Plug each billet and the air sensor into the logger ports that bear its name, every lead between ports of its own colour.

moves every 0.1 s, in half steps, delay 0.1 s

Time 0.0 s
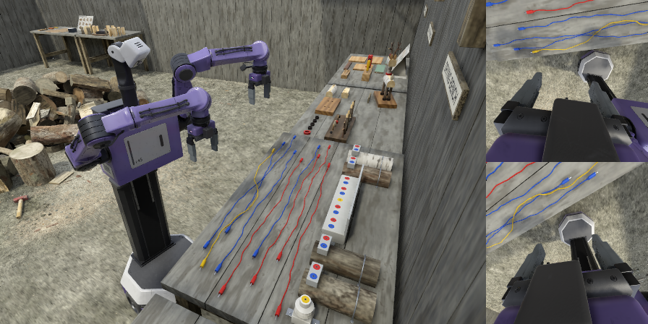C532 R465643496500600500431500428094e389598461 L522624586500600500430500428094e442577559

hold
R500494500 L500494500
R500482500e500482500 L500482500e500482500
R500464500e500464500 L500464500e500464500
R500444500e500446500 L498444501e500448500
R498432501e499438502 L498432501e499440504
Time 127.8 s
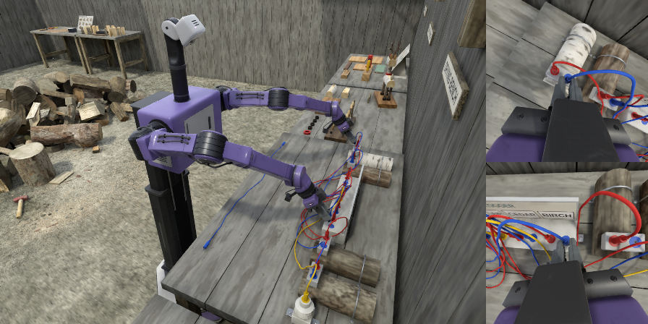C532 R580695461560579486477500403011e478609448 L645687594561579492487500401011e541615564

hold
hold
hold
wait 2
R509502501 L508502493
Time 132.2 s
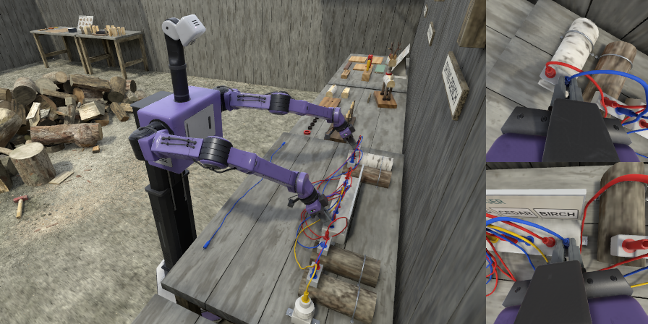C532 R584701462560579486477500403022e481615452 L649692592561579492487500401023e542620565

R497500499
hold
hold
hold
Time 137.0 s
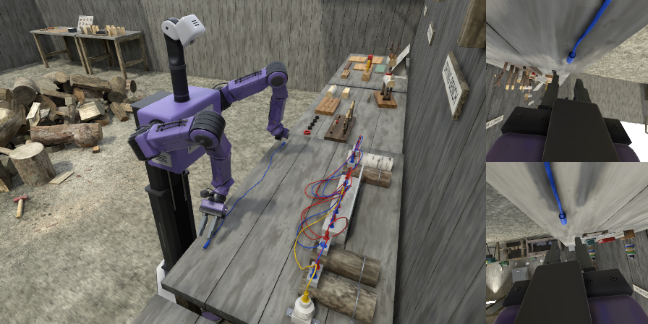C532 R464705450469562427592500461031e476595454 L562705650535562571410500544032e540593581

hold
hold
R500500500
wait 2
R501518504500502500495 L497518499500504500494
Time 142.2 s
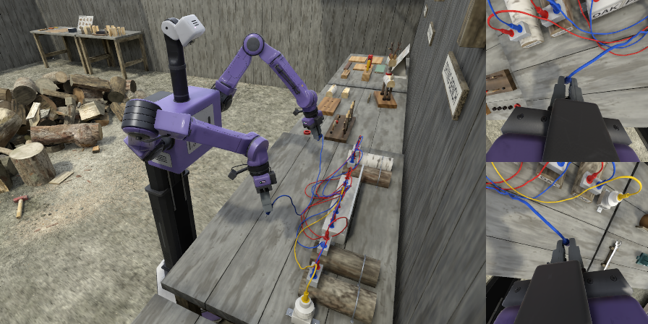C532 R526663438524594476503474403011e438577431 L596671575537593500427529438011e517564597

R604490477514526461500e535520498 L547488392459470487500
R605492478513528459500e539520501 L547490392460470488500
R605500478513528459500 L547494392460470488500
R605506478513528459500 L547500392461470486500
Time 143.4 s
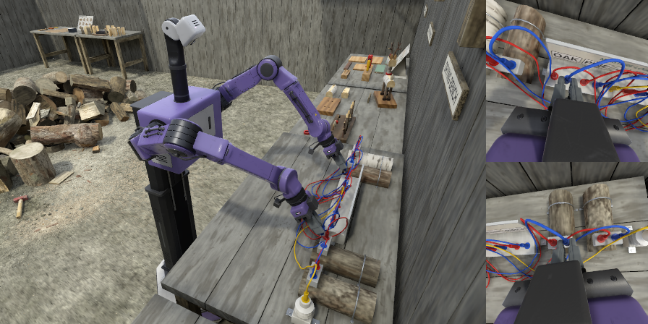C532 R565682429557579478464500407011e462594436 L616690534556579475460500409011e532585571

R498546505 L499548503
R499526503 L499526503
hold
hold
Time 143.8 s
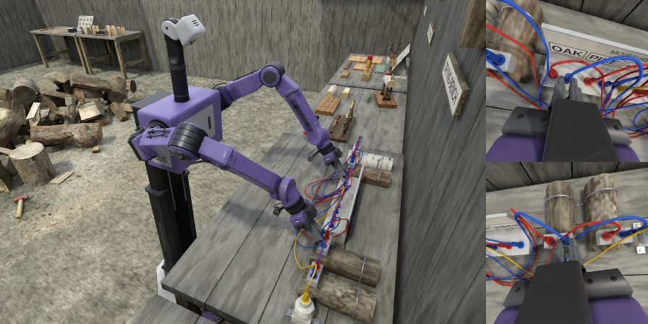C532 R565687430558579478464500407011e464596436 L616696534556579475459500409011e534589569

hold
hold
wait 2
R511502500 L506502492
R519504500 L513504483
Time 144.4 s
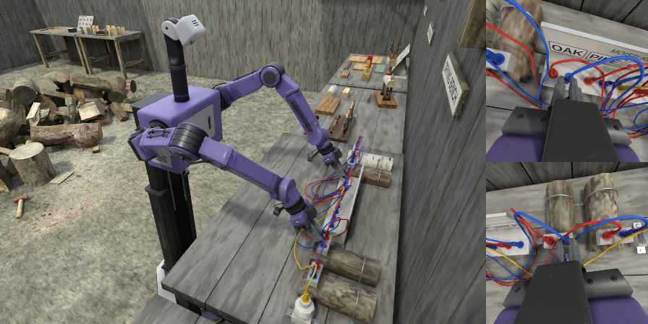C532 R566688430558579478464500407011e465597436 L616696533556579475459500409011e534589569

R522506501 L514506480
R519508500 L514508485
R511510500 L507510491
R504512501 L503512497
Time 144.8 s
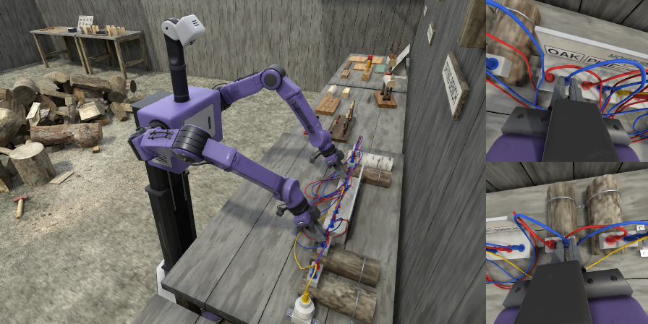C532 R569689430557579478464500407011e467599437 L618698531556579475459500409011e535592567

R500516500 L500516500
R500518500501500502500 L500520500
R500516500
L500512500501500502500
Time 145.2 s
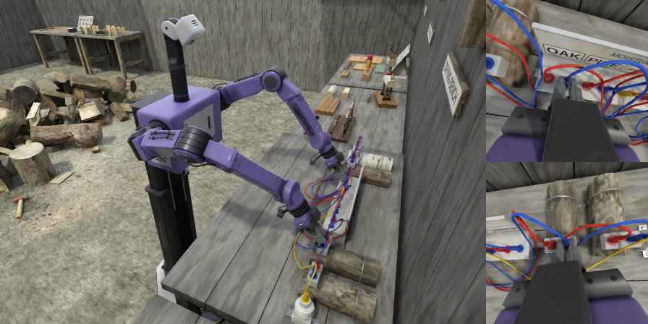C532 R569691430558579478464500407011e468600438 L618699531557578475459500409011e536594567

hold
R500512500501500502500
hold
hold
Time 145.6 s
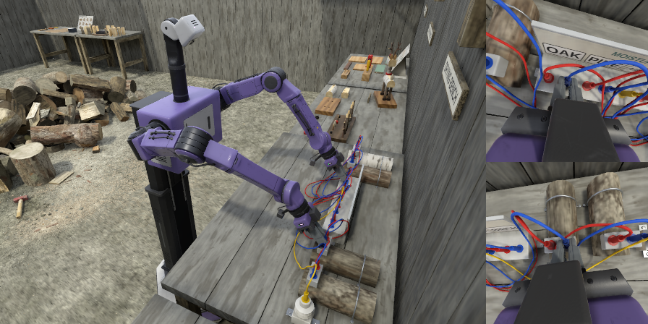C532 R569691430558579477464500407011e468600438 L618700531556579475459500409011e536594567

hold
R500512500 L500512500
R502520499501500504500 L501520497501500504500
R502528499502500506500 L501528497502500506500
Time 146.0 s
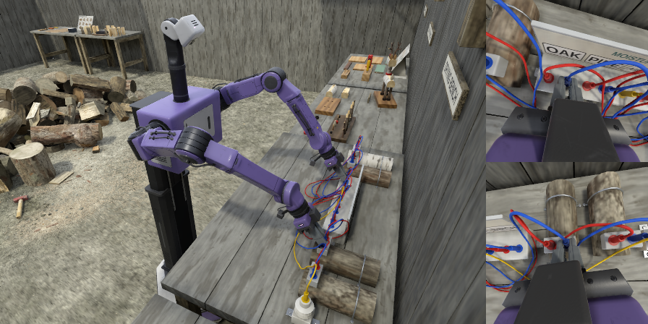C532 R569691430557579477464500407011e468601438 L618700531556579475460500409011e536594567

R502536499 L501536497
R502536499
R502536499505500507500
L501526497505500507500
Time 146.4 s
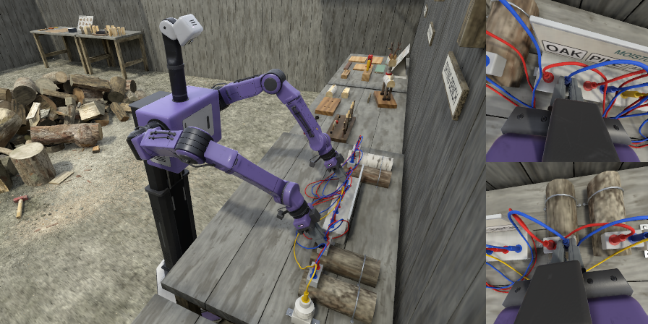C532 R569693430558579477464500407011e469602439 L618701531557579475460500409011e537596566

hold
R502526499502500506500
hold
hold
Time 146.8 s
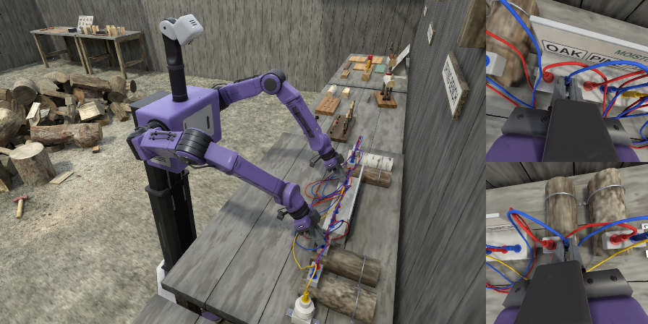C532 R569693430557579478464500407011e469603439 L618701531556579475460500408011e537596566

hold
R502516499501500504500e495506493 L502516499501500504500
R500508500501500502500 L500506500501500502500
R500502500500500500500 L500500500500500500500
R500496500499500498500 L499496498
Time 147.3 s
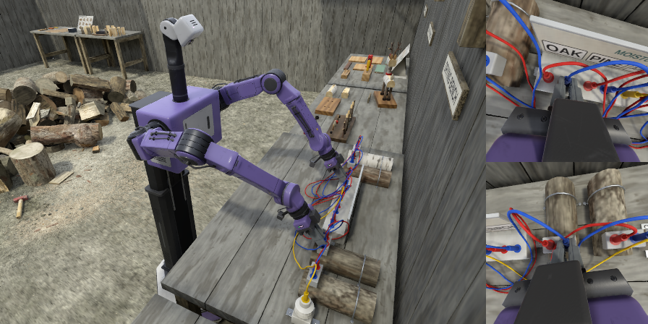C532 R569693430557579478464500407011e469602438 L618701531557579475460500408011e536595566

L499494498499502498500
hold
hold
hold
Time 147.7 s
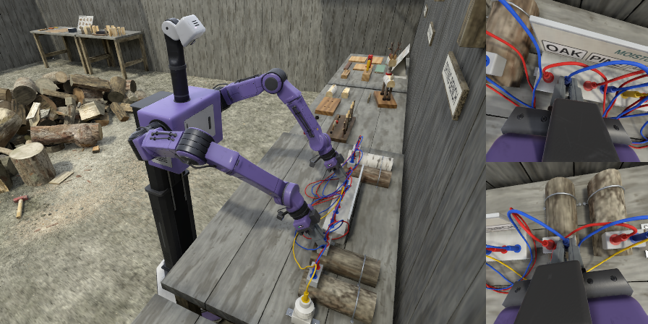C532 R569693430557579477463500407011e468601438 L618701531556579475459500409011e536594566

hold
R500496500499500498512 L499496498499500498511
hold
hold
L499502503
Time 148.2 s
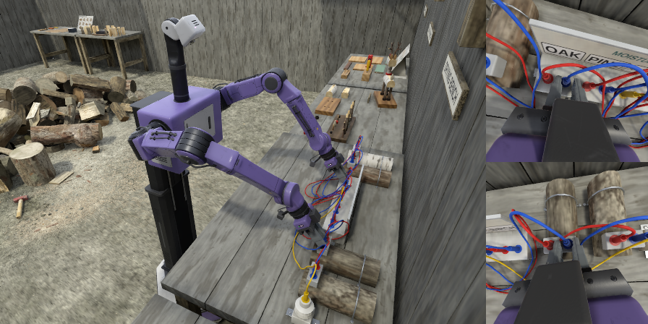C532 R569692430558578477463500407023e468601438 L618701531557578475459500409022e536594566

hold
hold
hold
hold
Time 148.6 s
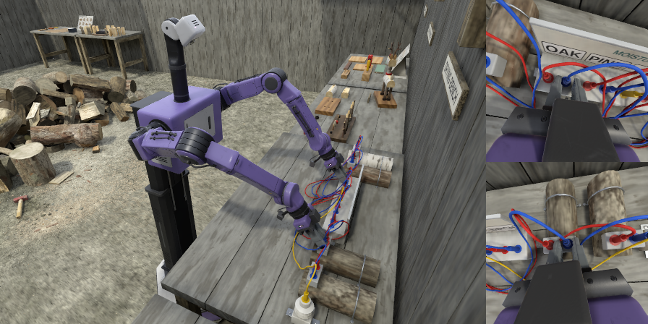C532 R569693430558578477463500407023e468601438 L618701531557578475459500409022e536594566

R477472508 L480472509
R457444517500500500506 L458444519498500501506
R431414528 L435414531
R416402538500500500519e424410488 L416402540500500500519
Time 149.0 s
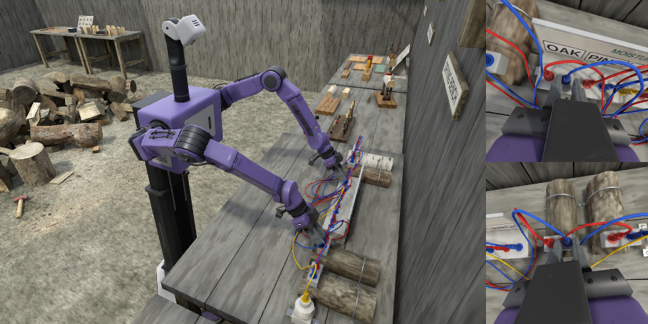C532 R564686432558578477464500407029e464594437 L613694533557578474459500409028e532586567

R406402541 L409402544
R407412543501500502510 L408412545501500502511
R413428541 L415428542501500502500
R423442540501500502503 L425442539
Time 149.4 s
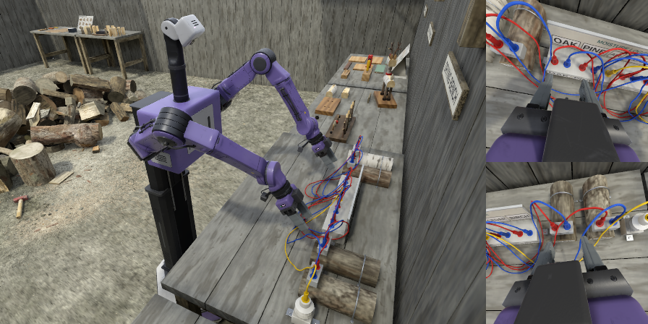C532 R551673437558578477464500407054e450580436 L600681539557578474459500409054e520570572

R438458534 L439458532
R452470525e455474499 L454470525
R471484514 L471482514
L486492507500500500503
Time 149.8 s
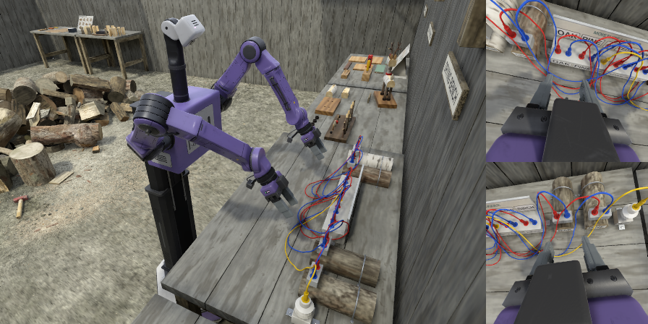C532 R541665443558578477464500407057e442575436 L591674544557578475459500409054e512563576

hold
hold
hold
hold
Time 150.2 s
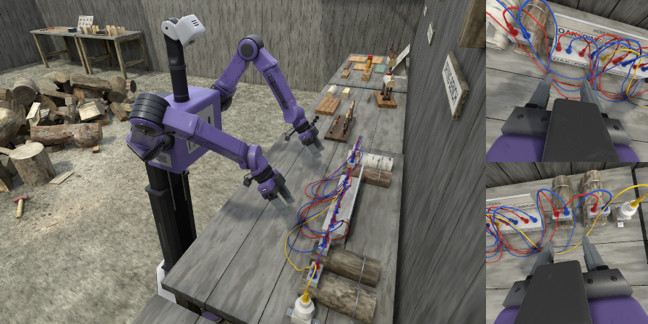C532 R540665443558578477464500407057e442574436 L590673544557578474459500409057e512563576

hold
hold
R500500500
hold
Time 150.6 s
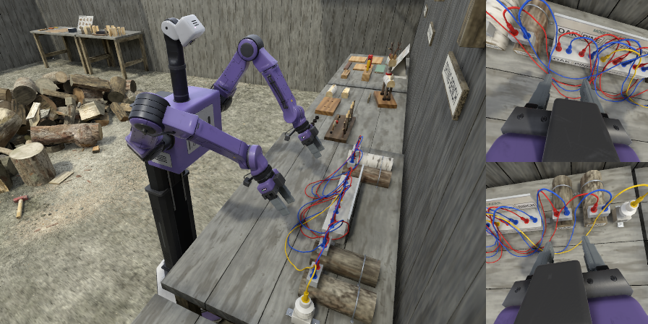C532 R540665443558578477464500407057e442574436 L589673544557578474459500409057e512563576

hold
hold
hold
hold
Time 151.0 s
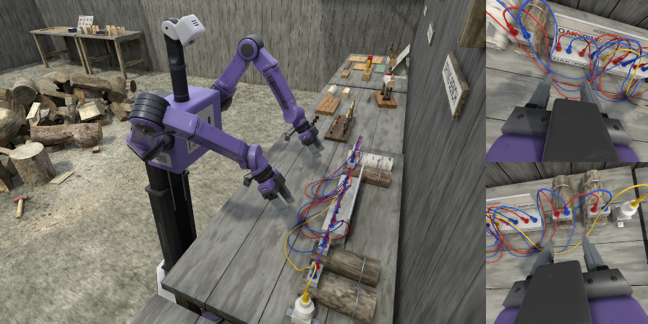C532 R540665443558578477464500407057e442574436 L589673544557578474459500409057e512563576

hold
hold
hold
hold
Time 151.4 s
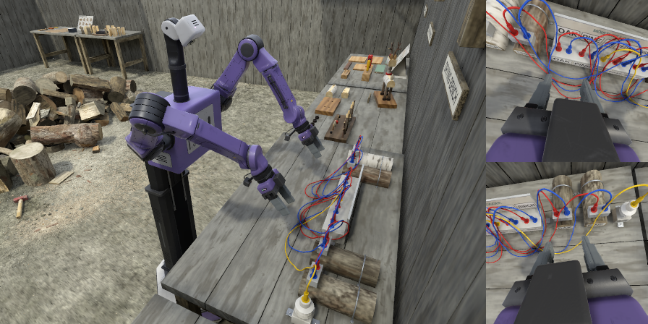C532 R540665443558578477464500407057e442574436 L589673544557578474459500409057e512563576

done
